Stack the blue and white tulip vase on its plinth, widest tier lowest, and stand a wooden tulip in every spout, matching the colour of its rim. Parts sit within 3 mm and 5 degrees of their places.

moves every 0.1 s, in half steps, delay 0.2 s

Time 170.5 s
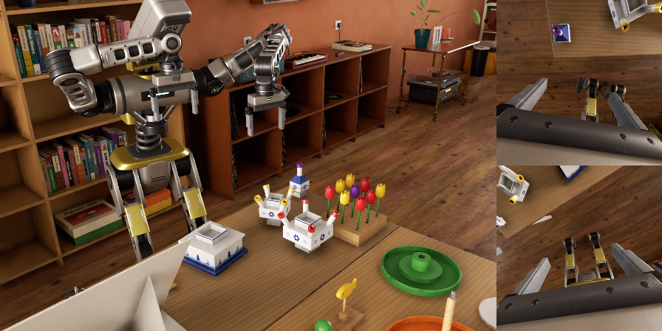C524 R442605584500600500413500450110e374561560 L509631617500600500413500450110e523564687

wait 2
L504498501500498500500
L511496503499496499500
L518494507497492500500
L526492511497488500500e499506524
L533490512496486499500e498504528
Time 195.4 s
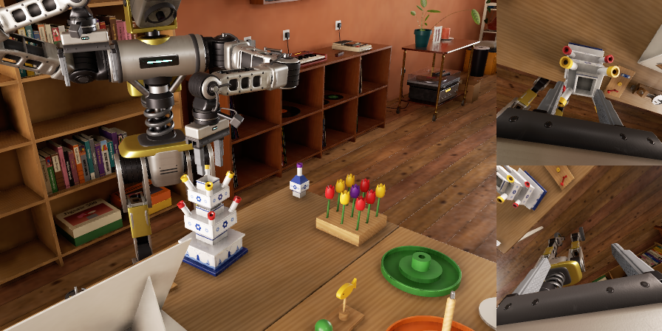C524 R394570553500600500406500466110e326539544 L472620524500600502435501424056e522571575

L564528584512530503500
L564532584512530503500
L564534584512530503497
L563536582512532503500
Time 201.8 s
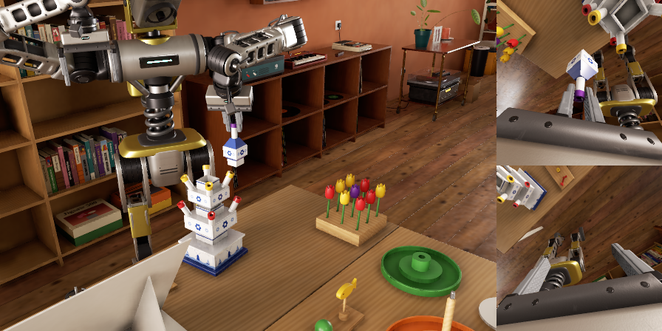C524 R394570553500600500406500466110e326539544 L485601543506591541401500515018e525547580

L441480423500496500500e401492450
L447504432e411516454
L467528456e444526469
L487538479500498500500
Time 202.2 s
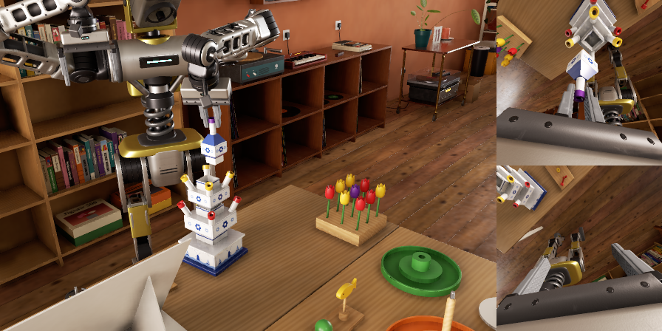C524 R394570553500600500406500466110e326539544 L472594527505591541401500512018e506541569

L499526494
L500510500
hold
hold
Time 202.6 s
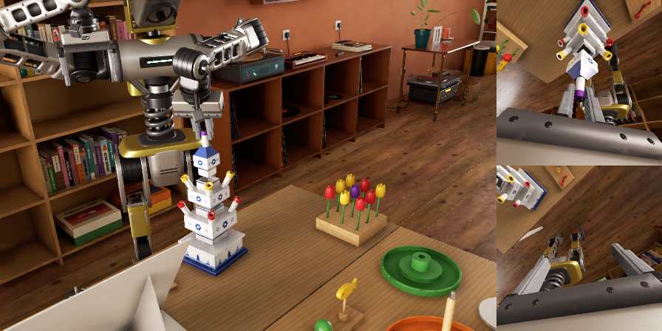C524 R394570553500600500406500466110e326539544 L469599522505591541401500512018e498546565

hold
hold
L502500501
hold
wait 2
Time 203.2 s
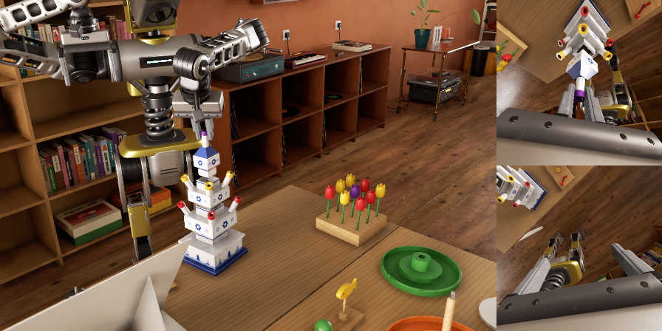C524 R394570553500600500406500466110e326539544 L469600523504591541401500512018e498546565

L498510499
L498520499
L498526499
L501526498
L501522498
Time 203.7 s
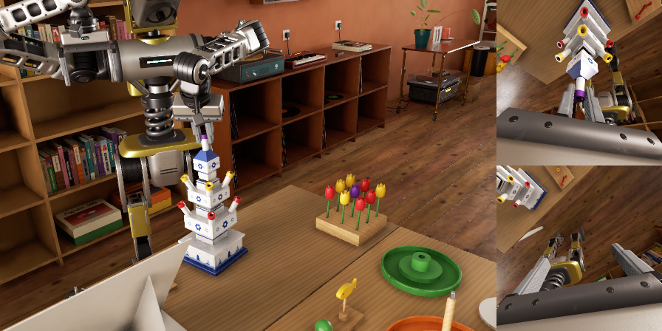C524 R394570553500600500406500466110e326539544 L469602522504591541401500512018e498547565

L500516500500500500518
hold
L500502500
hold
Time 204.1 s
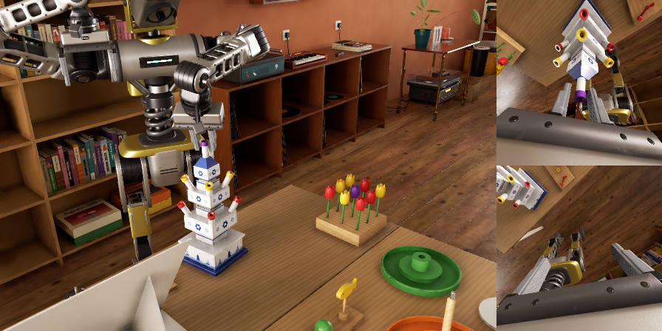C524 R394570553500600500406500466110e326539544 L469607522504591541401500512036e499550564

hold
hold
L500474500
L503446502
L528436512496500502500e527458521
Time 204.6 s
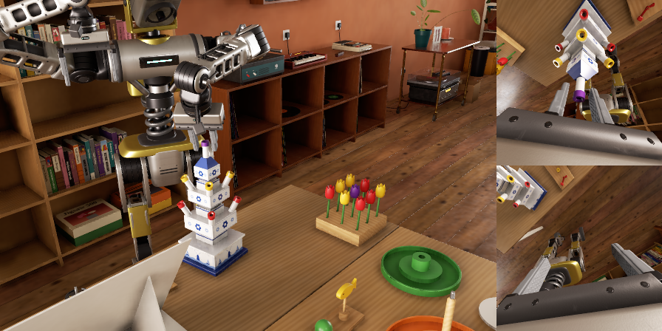C524 R394570553500600500406500466110e326539544 L469607522504591541401500512036e499550564

L559448523493498503500
L587478532492496502500
L598508537492496502500
L599530539492496502500e588502555
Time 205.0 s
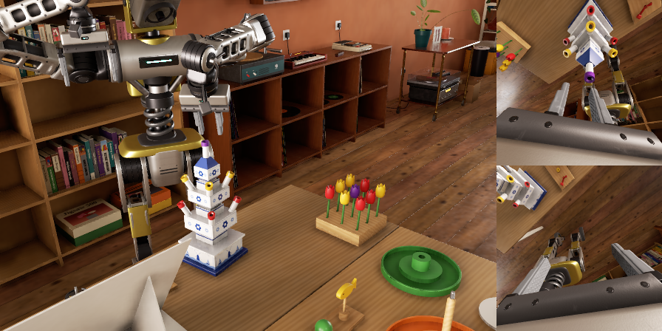C524 R393570553500600500406500466110e326539544 L475596525503592538401499511036e505543569

L598536538494496501500e579508558
L595542538494496501500e572514558
L593548537492496502500e568518561
L592552536492496502500e560522560
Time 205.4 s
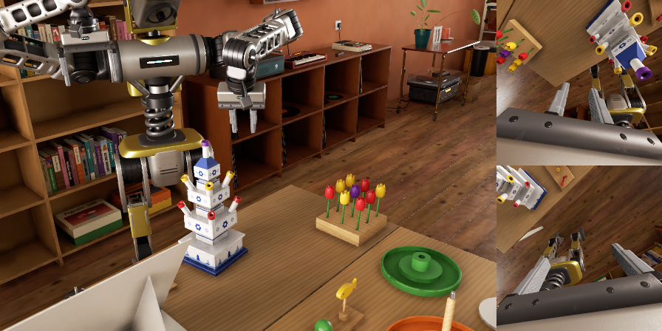C524 R394570553500600500406500466110e326539544 L496600533501595533400499508036e524542581

L590554535492496502500e553524560
L588558534492498502500
L587560532492498502500
L584564533494496501500
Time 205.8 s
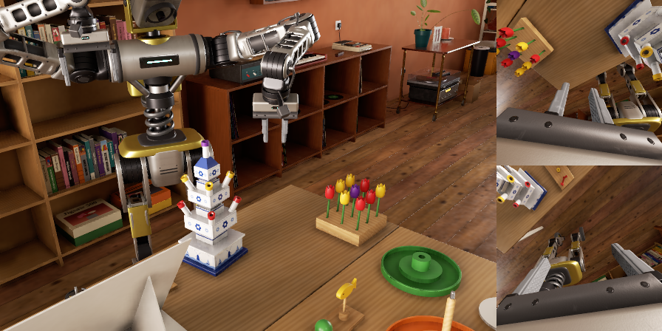C524 R394570553500600500406500466110e326539545 L515611540499596527400498505036e537547594

L582566532492496502500
L582570532492496502500
L581572531492496502500e519528540
L577576528492496502500
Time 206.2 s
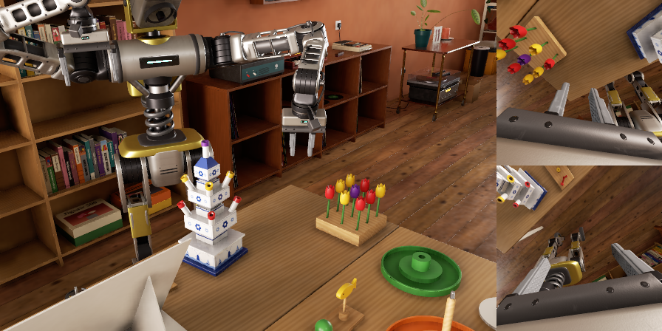C524 R394570553500600500406500466110e326539544 L533624547497598521400496503036e545555605

L570576526493496500500
L551570520494498501500
L533554513494498501500
L517530504
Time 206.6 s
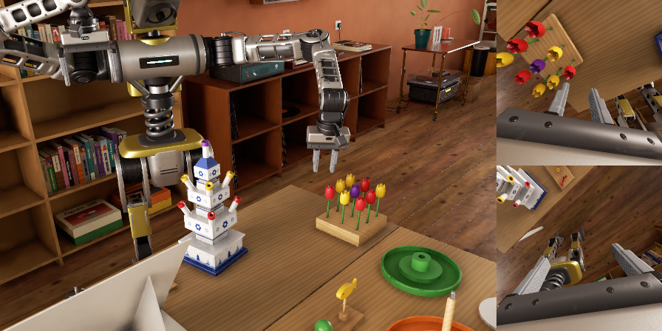C524 R394570553500600500406500466110e326539544 L550640554495599516400495501036e548561613

L504510501
hold
hold
hold
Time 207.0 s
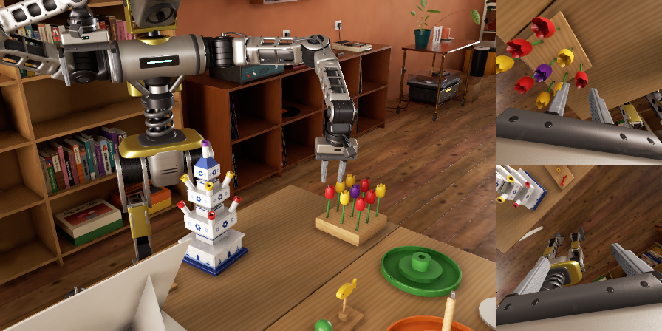C524 R394570553500600500406500466110e326539545 L554648555494599513400494500036e549565614

hold
L498518499
L497538498
L496552499
L497552498e494516481
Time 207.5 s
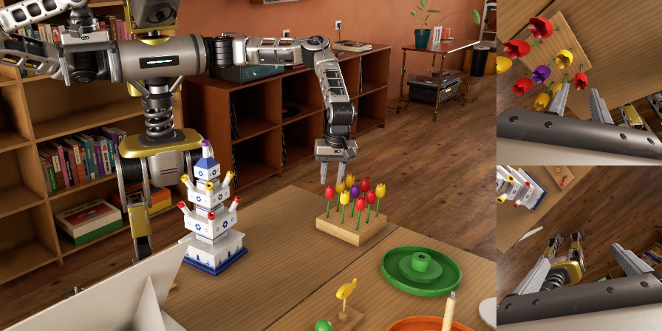C524 R394570553500600500406500466110e326539544 L554650555495599513400495500036e549565613

L498546499
L498534499
L499520502
L498506499498500499500
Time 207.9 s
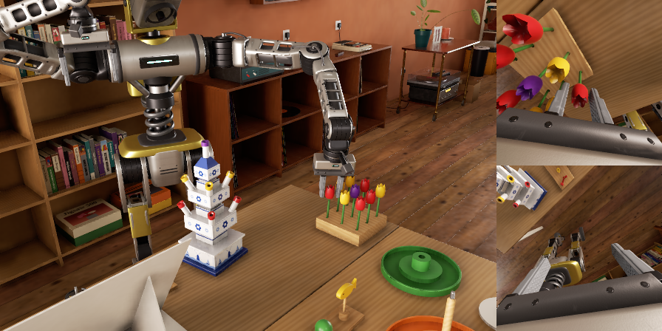C524 R394570553500600500406500466110e326539544 L553661555495599514400495500036e547569609

hold
L500498500500500500464
hold
L500500500
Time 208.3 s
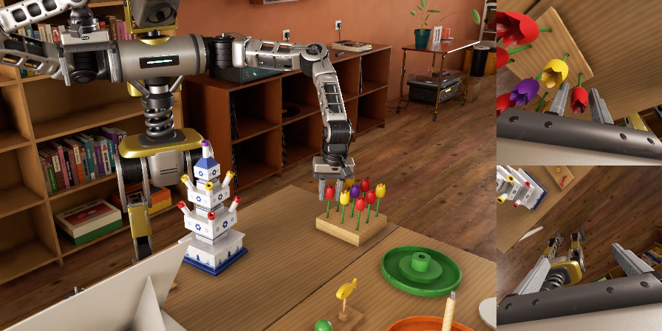C524 R394570553500600500406500466110e326539544 L553662555495599513400495500036e547571609

hold
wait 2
L500482500
L499462502
L496442502
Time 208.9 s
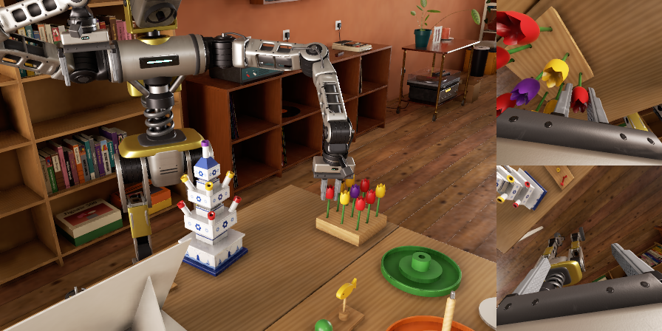C524 R394570553500600500406500466110e326539544 L553662555495599513400495500025e547571609

L484432506
L457430514499496497500
L428438524499488497500e509468537
L409450527497480493500e505468535
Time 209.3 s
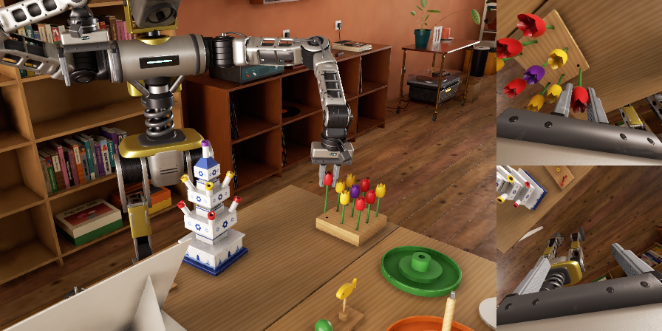C524 R394570553500600500406500466110e326539544 L551649556495599513400495499025e549566613

L402460530496474492500
L399468531496470492500
L398472530496468492500
L398476530497468491500
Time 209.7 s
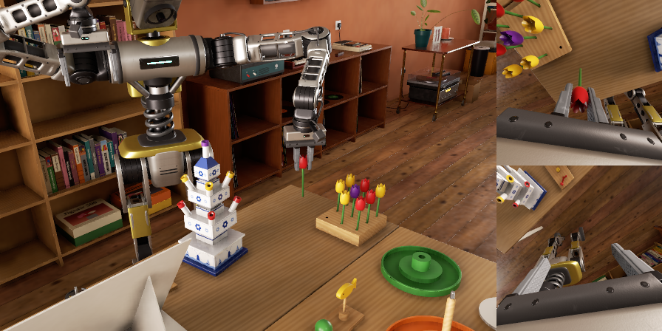C524 R394570553500600500406500466110e326539544 L532639562499600509401501484025e550560621

L398476530494470491500
L398476525494470491500
L397476520494468491500e479472435
L395474508497468491500
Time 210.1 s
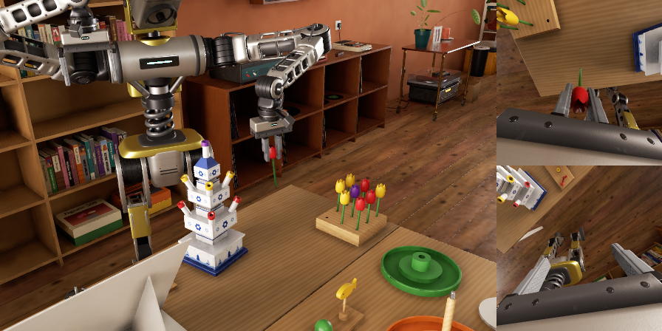C524 R394570553500600500406500466110e326539545 L510634568505600505407506463025e550557620

L395472498496468492500
L395472487496468492500
L399472475494468491500
L403472461494468491500e414468398
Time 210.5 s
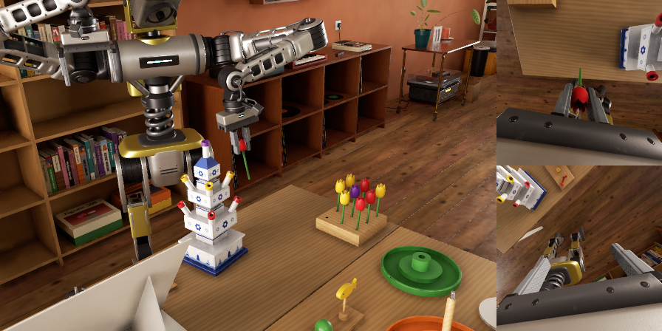C524 R394570553500600500406500466110e326539544 L488628569511599504419511443025e543551603

L407472449494468491500
L415470437494470491500
L422472430494470491500
L429474423494470491500
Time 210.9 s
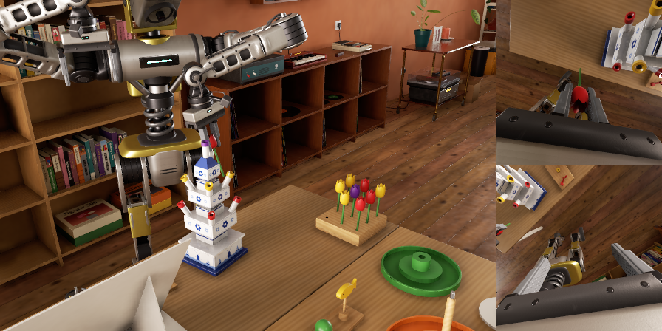C524 R394570553500600500406500466110e326539544 L467622560518598503435514425025e525545581

L431476419494470491500
L434476416494470491500
L435476415493470488500e396494468
L437480411493470488500
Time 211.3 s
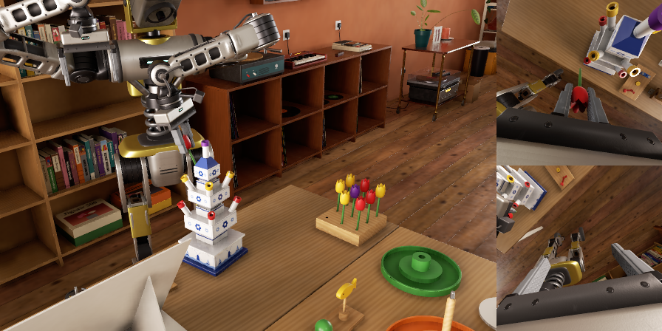C524 R394570553500600500406500466110e326539544 L452616544524597504455515412025e506543569

L440488411492470490500
L454510415494470491500
L471530425494474491500
L492542451493480493500
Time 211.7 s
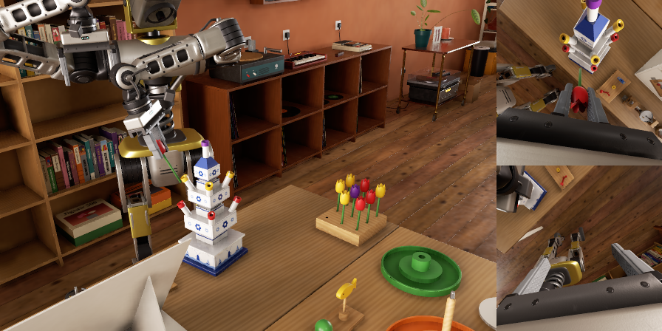C524 R394570553500600500406500466110e326539544 L439613525530595507477514404025e483545562

L510540478495486494500
L514526493
hold
hold
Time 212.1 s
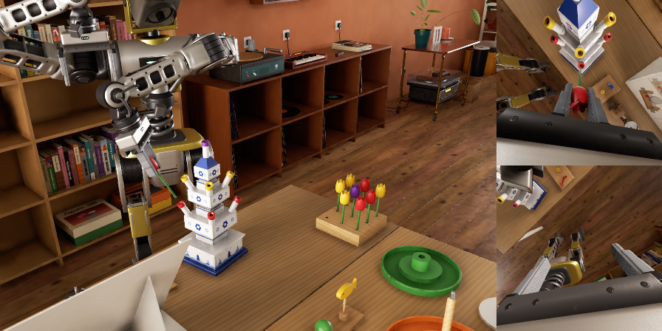C524 R394570553500600500406500466110e326539544 L437621517534594509491512401025e470554560

hold
L508510503
L512522503
L515528503
L515528503
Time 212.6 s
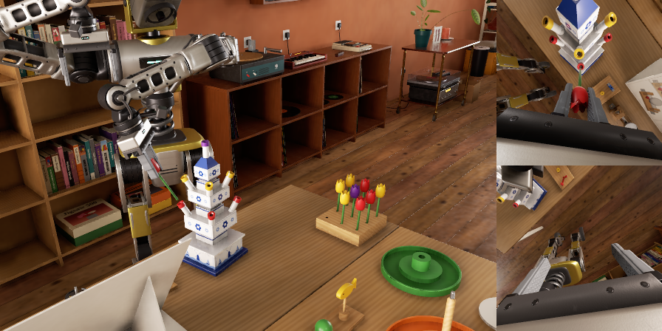C524 R394570553500600500406500466110e326539544 L438622517534594508491512401025e471555560

L515528503
L515526503
L512522501e507504500
L509516501500500500519
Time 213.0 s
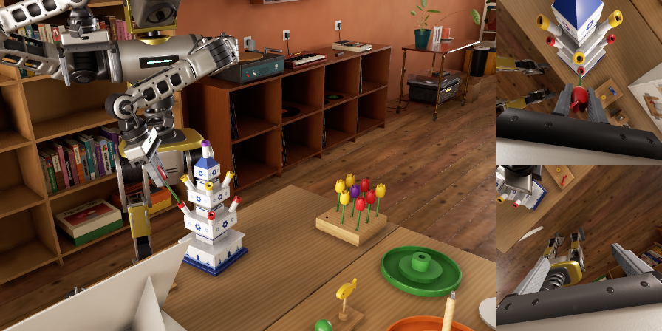C524 R394570553500600500406500466110e326539544 L441628517534594508491512401025e474557560

L504508501
hold
hold
hold
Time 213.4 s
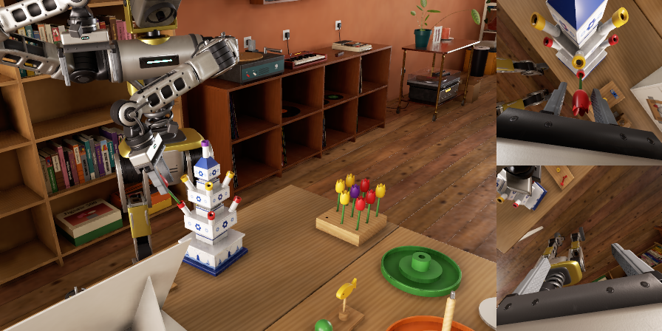C524 R394570553500600500406500466110e326539544 L443631518534594508491512401044e476558559

hold
L487476498
L475450495
L466422494498502499500
L471406497498504496500
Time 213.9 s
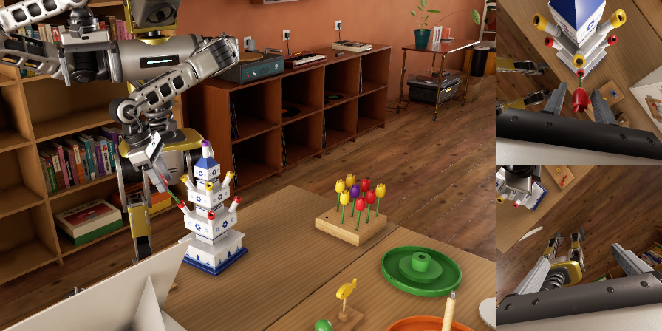C524 R394570553500600500406500466110e326539544 L442628517534594508491512401044e475557560

L503400499498506496500e500438514
L543408505496508495500
L578426510496508495500
L595446514496508495500
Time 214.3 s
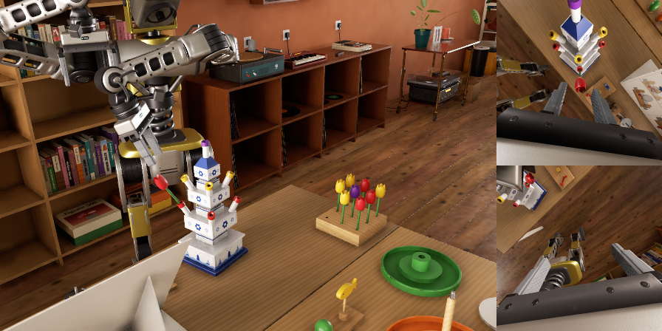C524 R393570553500600500406500466110e326539544 L439609517536593505488510401044e471548561

L606462514495508494500
L609472514495508494500e591464533
L612478513497508493500e588470538
L611482515497508493500e584476543
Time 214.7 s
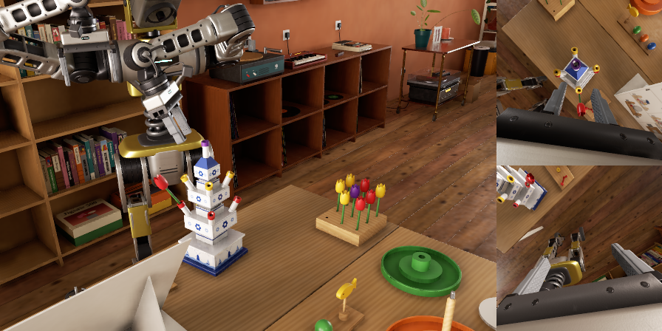C524 R394570553500600500406500466110e326539544 L457598519540592500482507402044e489537566

L612488516496508495500e583484545
L612496516496508495500e581492548
L612506513495508494500e577500550
L612516513496508492497e572506551
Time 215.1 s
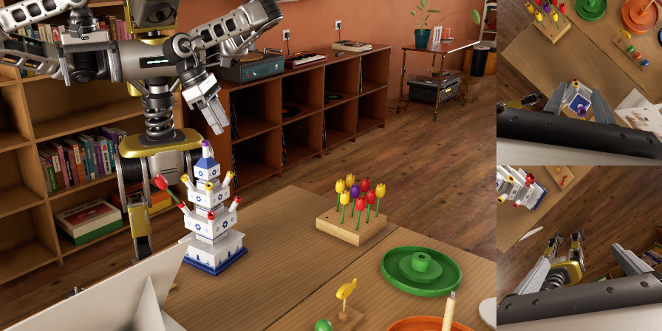C524 R394570553500600500406500466110e326539544 L484594523543590493476505403044e508532575

L609524514497508493500
L606532514496508495500
L604542515495508494500
L600550513495508494500e552526548
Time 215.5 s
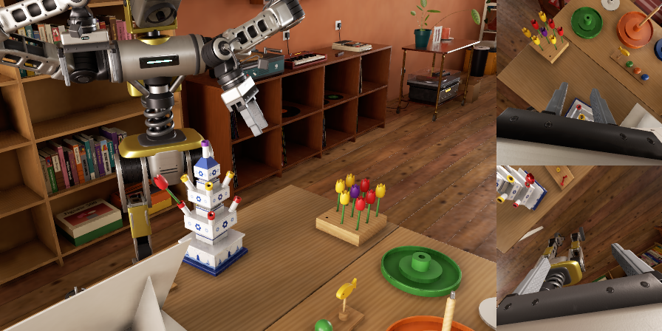C524 R394570553500600500406500466110e326539544 L507598526547588488470503405041e523533586

L596558512496508495500
L591562511496508495497
L589566512495508494500e545558540
L587568511495508494500e542564541
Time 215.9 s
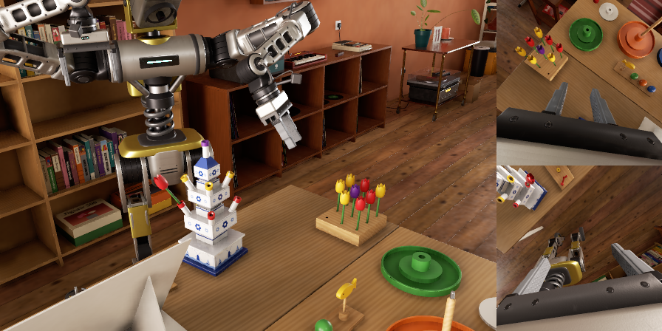C524 R394570553500600500406500466110e326539544 L528609528549585482464501407040e535539596

L587570511495508494500e537564542
L587570511495508494500e531562543
L589570512495508494500e523552537
L589568512495510494500e519548537
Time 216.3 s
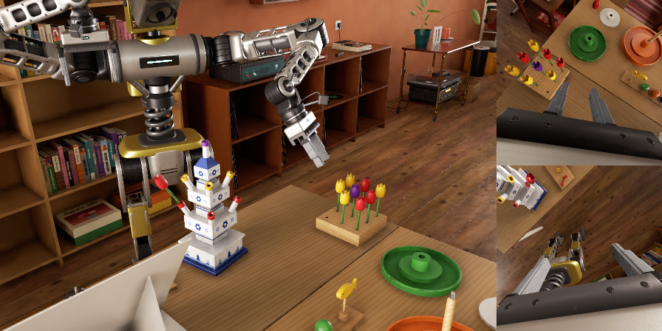C524 R394570553500600500406500466110e326539544 L547624531551582476459499409038e544552605

L587568511495510494500e515548535
L584568511495508494500
L571558510496506495500
L553542507497506498500
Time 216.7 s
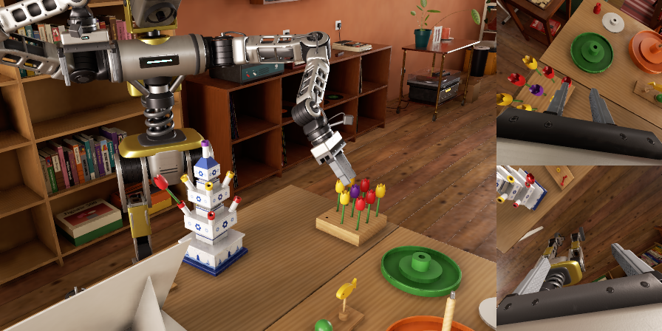C524 R394570553500600500406500466110e326539544 L566639533553579470453498412038e548563613

L529522503
hold
hold
hold
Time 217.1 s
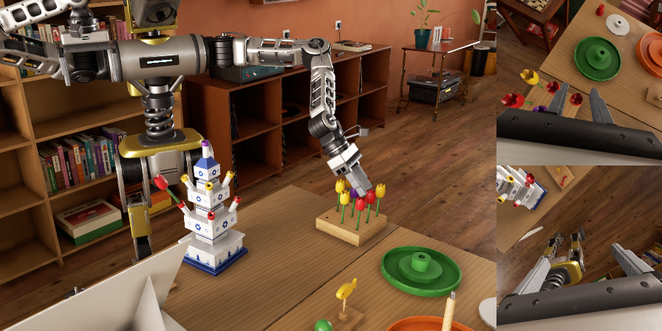C524 R394570553500600500406500466110e326539544 L576647535553578466450497413038e549567615

hold
hold
L498500499
hold
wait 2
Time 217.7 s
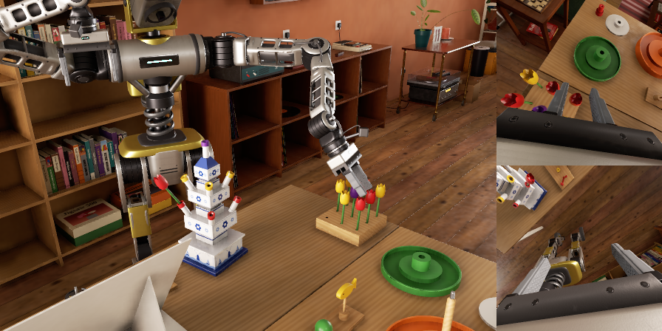C524 R394570553500600500406500466110e326539544 L575647534553578466450497413038e549567615

L500520500
L499538502498500499500
L499550502
L497550501
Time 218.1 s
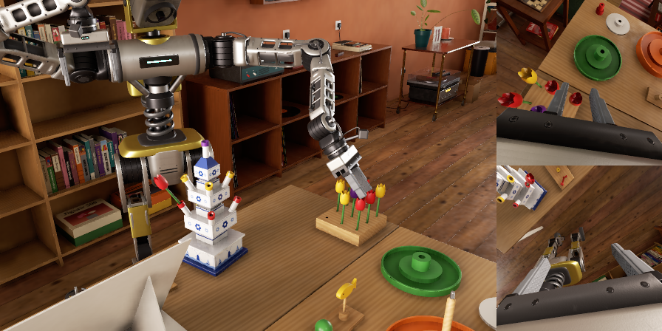C524 R394570553500600500406500466110e326539544 L575648534553578466450497413038e549568614

L497546501e493518478
L498536499
L498518499
hold
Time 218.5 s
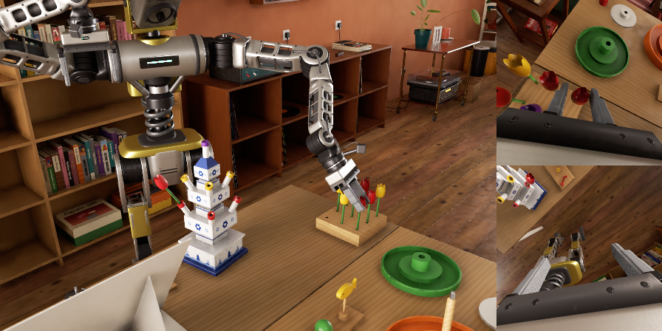C524 R394570553500600500406500466110e326539544 L575660535554577466450497413038e548573611

hold
L500500500500500500462
hold
hold
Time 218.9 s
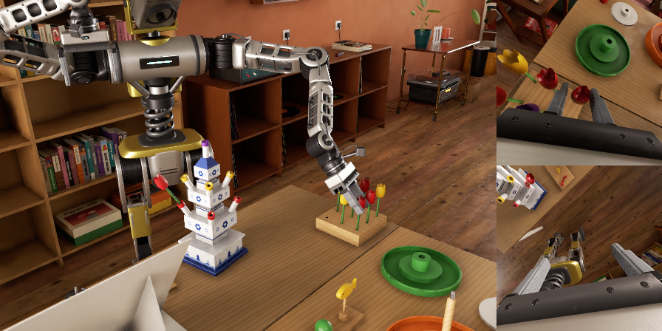C524 R394570553500600500406500466110e326539545 L574661534554577466450496413038e547574610

hold
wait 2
L500482500
L500460500
L497438498502502501500
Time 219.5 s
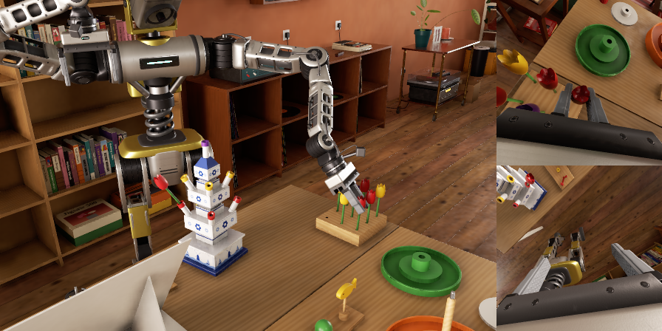C524 R394570553500600500406500466110e326539544 L574661534554577466450497413025e547574610

L487428491506506502500
L462422477508512503500e499460502
L439424466509514504500e496460485
L424430458512516503500e491464474
